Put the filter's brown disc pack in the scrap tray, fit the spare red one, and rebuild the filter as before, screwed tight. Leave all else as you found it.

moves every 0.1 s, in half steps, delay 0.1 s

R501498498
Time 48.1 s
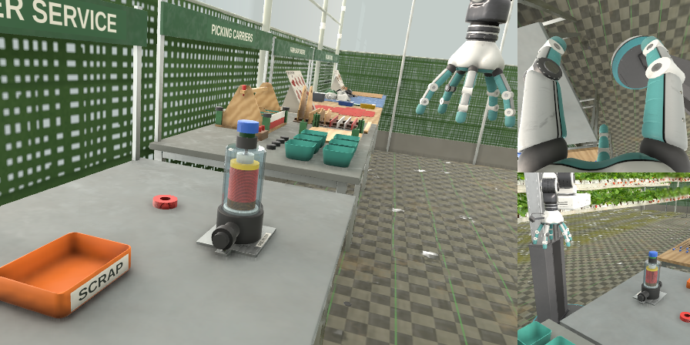C515 R613520475500600500511500401158t500410647i585472647m553573647r447573647l415472647e635375419

B503499500
B512497500
B523495500
B533493500
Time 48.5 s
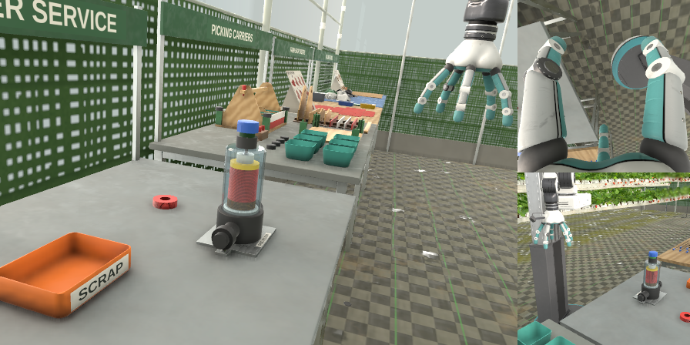C515 R611520475500600500511500401158t500410647i585472647m553573647r447573647l415472647e633375419

B542491500
B547489500
B549489500
B548489500
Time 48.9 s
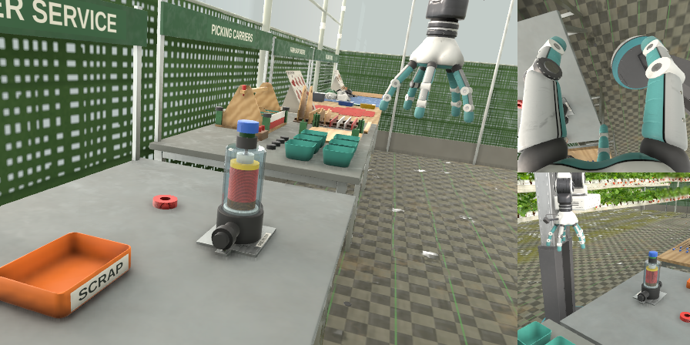C515 R591520477500600500511500401158t500410647i585472647m553573647r447573647l415472647e615375421

B545490500
B539491500
B530493500
B520495500
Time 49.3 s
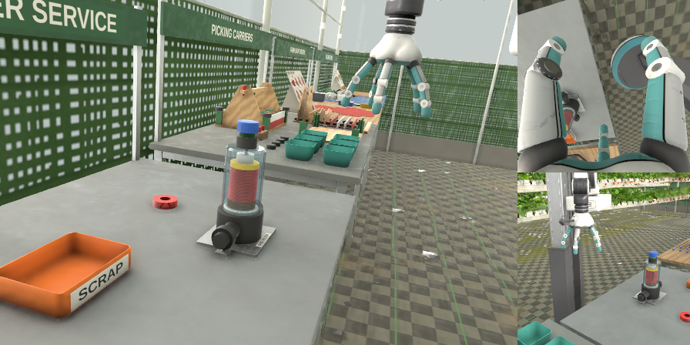C515 R571520480500600500511500401158t500410647i585472647m553573647r447573647l415472647e595375424

B509498500
hold
hold
hold
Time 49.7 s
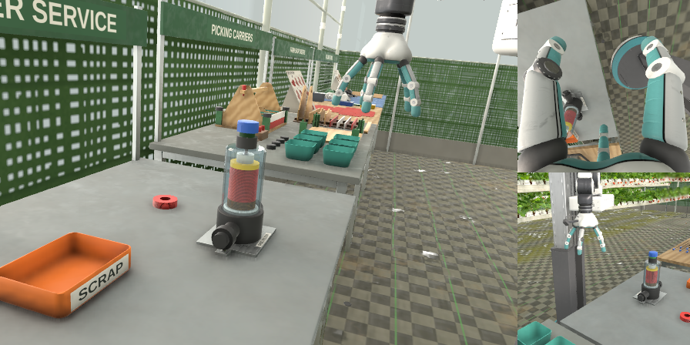C515 R568520480500600500511500401158t500410647i585472647m553573647r447573647l415472647e590375424

hold
hold
hold
hold
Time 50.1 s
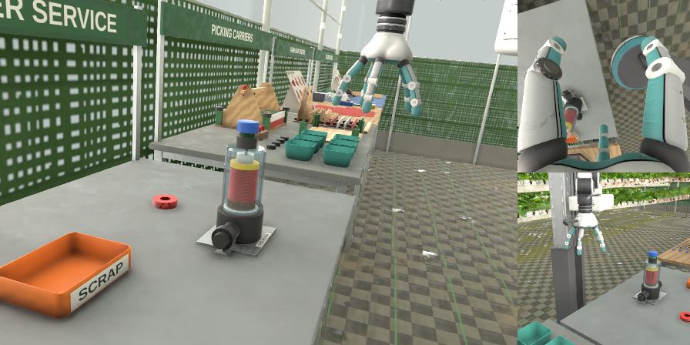C515 R568520480500600500511500401158t500410647i585472647m553573647r447573647l415472647e590375424

hold
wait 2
Re503504493
R501496498e505508487
Re506510485
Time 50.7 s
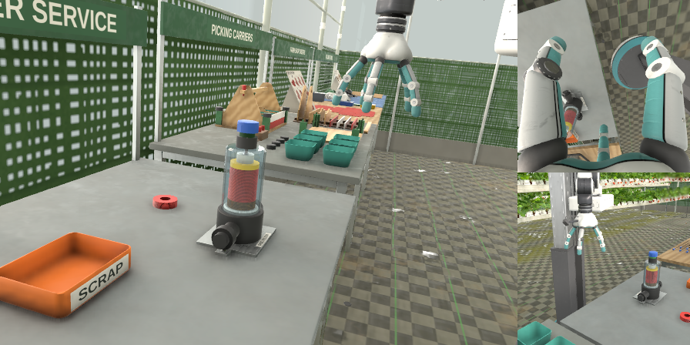C515 R568520480500600500511500401158t500410647i585472647m553573647r447573647l415472647e590376424

Re506512483
Re507516481
Re508518479
Re508520478
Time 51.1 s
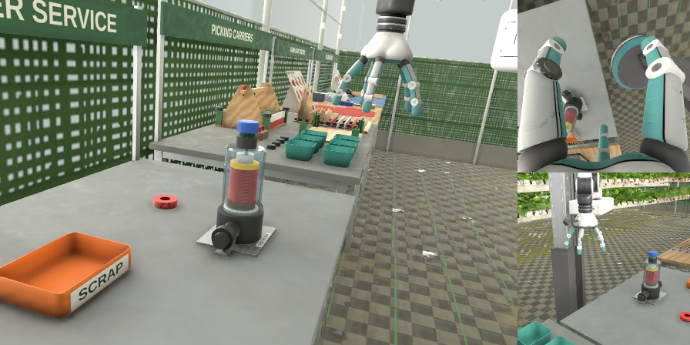C515 R568520480500600500511500401158t500410647i585472647m553573647r447573647l415472647e591378420

Re509522476
Re509524476
Re509526476
Re509526476
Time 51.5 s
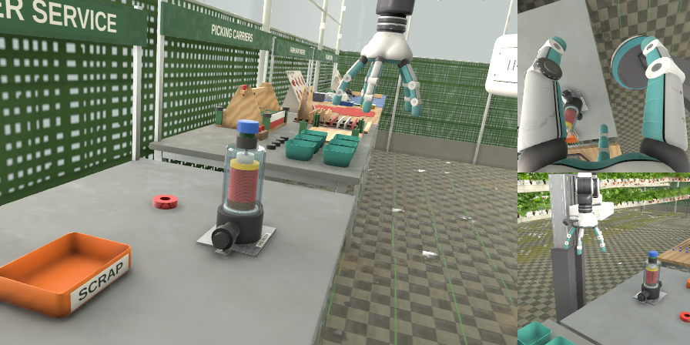C515 R568520480500600500511500401158t500410647i585472647m553573647r447573647l415472647e593383415

Re509526476
Re508528478
Re508528478
Re508528478
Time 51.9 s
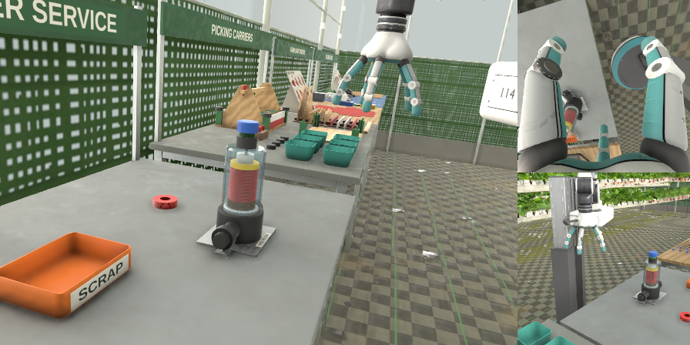C515 R568520480500600500511500401158t500410647i585472647m553573647r447573647l415472647e595389410

Re508530479
R501500498e508530479
Re507528481
Re506524485
